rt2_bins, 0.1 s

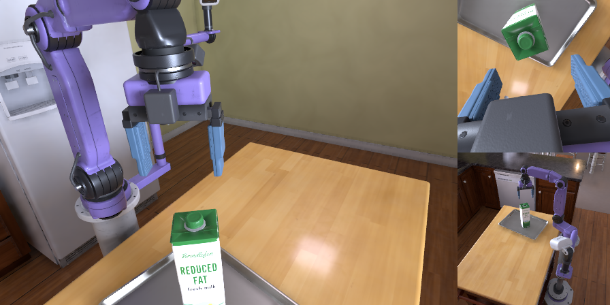R 391 -91 323, 0 0 -100, -89 -47 0, 94. Camera 649 -342 521, -51 73 -46, 83 55 -6

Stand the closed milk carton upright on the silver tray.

1 128 128 128 128 128 128 0
